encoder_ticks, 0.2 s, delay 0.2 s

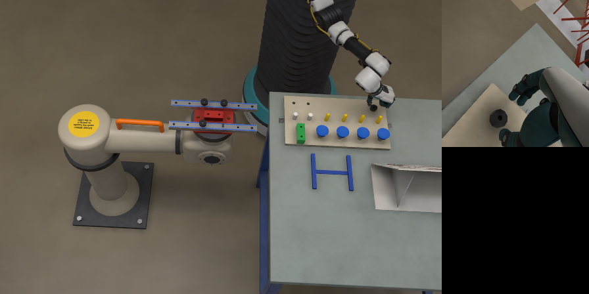R joints 44 -5 58 30 -87 -65, 596 -89 921, 0 0 -100, 34 94 0, 43, tips 15 18 124, 23 76 126, 6 76 125, -10 40 66, -21 39 59. Torso joints 441. Base. Camera 1231 -1180 2524, -41 24 -88, 47 88 2
2549,1996,2711,2394,1059,1309,43,15,18,124,23,76,126,6,76,125,-10,40,66,-21,39,59,441,0,0,2048

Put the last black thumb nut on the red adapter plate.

2544,1996,2709,2393,1069,1305,44,15,18,124,23,76,126,6,76,125,-10,40,66,-21,39,59,441,0,0,2048
